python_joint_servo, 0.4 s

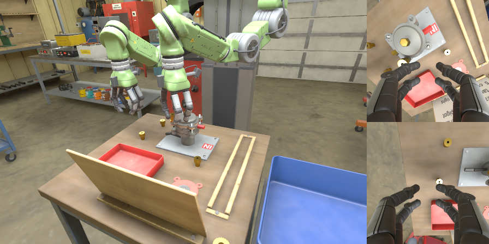R joints 3 -13 47 85 105 165 12, 452 -216 946, 0 0 -100, 0 100 0, 32, tips 18 -24 146, 18 24 147, -18 24 146, -18 -24 146. L joints -25 -2 58 58 119 149 20, 490 10 973, 1 0 -100, 55 84 0, 31, tips 19 23 146, 18 -24 147, -18 -24 146, -18 24 147. Torso joints 783. Base. Camera 975 296 1251, -78 -42 -47, -45 89 -5
right.servo_j([0.048, -0.235, 0.823, 1.478, 1.835, 2.872, 0.212])
right.gripper.move(0.032)
right.move_thumb(0.018, -0.024, 0.146)
right.move_index(0.018, 0.024, 0.147)
right.move_middle(-0.018, 0.024, 0.146)
right.move_ring(-0.018, -0.024, 0.146)
left.servo_j([-0.431, -0.037, 1.009, 1.012, 2.070, 2.606, 0.350])
left.gripper.move(0.031)
left.move_thumb(0.019, 0.023, 0.146)
left.move_index(0.018, -0.024, 0.147)
left.move_middle(-0.018, -0.024, 0.146)
left.move_ring(-0.018, 0.024, 0.147)
torso.move(0.783)
base.move(0.000, 0.000, 0.000)

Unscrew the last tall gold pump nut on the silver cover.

right.servo_j([0.048, -0.233, 0.821, 1.478, 1.836, 2.871, 0.213])
right.move_index(0.018, 0.025, 0.146)
left.servo_j([-0.579, -0.090, 1.139, 0.927, 2.081, 2.588, -0.056])
left.move_thumb(0.019, 0.024, 0.147)
left.move_middle(-0.018, -0.024, 0.147)
